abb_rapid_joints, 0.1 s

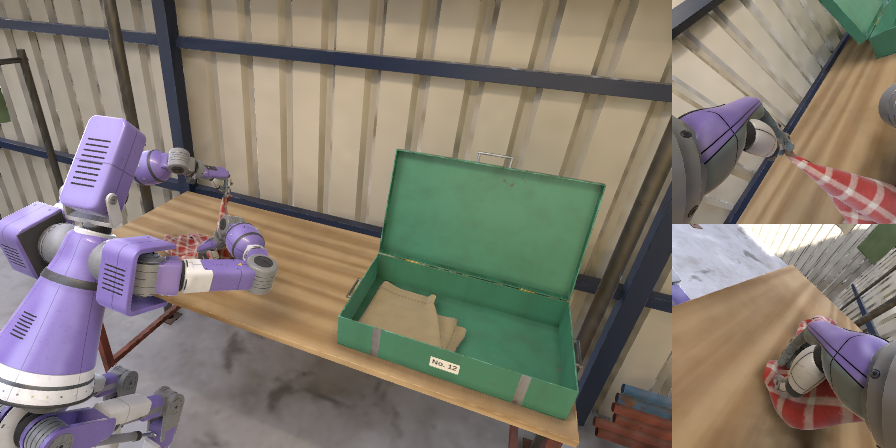R joints 103 41 -73 102 97 -66 -44, 487 -47 23, 3 0 -100, -12 99 0, 18, tips 16 33 122, 21 64 124, 4 68 124, -12 66 122. L joints 132 24 -74 95 59 -70 37, 632 -34 262, 31 -3 -95, -80 54 -27, 0, tips 14 -57 119, 22 -47 124, 4 -49 125, -13 -47 122. Torso joints 264. Base. Camera -525 -976 947, 81 34 -48, 41 -91 4
T_ROB_R: MoveAbsJ [103.3,41.2,-72.7,102.1,96.7,-66.0,-43.7], vmax, fine, tool0;
T_ROB_R: g_MoveTo 17.9;
T_ROB_R: Set_thumb [16.1,33.2,122.1];
T_ROB_R: Set_index [20.9,63.9,124.2];
T_ROB_R: Set_middle [4.4,68.3,124.1];
T_ROB_R: Set_ring [-12.5,66.0,121.5];
T_ROB_L: MoveAbsJ [132.1,23.9,-74.0,94.7,58.6,-70.0,37.5], vmax, fine, tool0;
T_ROB_L: g_MoveTo 0.0;
T_ROB_L: Set_thumb [13.7,-57.0,119.0];
T_ROB_L: Set_index [22.0,-46.6,124.3];
T_ROB_L: Set_middle [3.7,-49.0,124.8];
T_ROB_L: Set_ring [-12.7,-47.1,122.0];
Set_torso [264.5];
Set_base [0.0,0.0,0.0];

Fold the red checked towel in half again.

T_ROB_R: MoveAbsJ [103.2,41.1,-72.8,102.1,96.6,-65.9,-43.7], vmax, fine, tool0;
T_ROB_R: g_MoveTo 20.7;
T_ROB_R: Set_thumb [15.0,30.0,123.7];
T_ROB_R: Set_index [20.9,64.6,124.4];
T_ROB_R: Set_middle [4.4,67.7,124.3];
T_ROB_R: Set_ring [-12.5,63.8,121.5];
T_ROB_L: Set_thumb [20.5,-82.6,101.1];
T_ROB_L: Set_index [18.4,-25.8,112.6];
T_ROB_L: Set_middle [5.0,-37.5,117.9];
T_ROB_L: Set_ring [-12.7,-47.0,122.0];
Set_base [0.0,0.1,0.0];
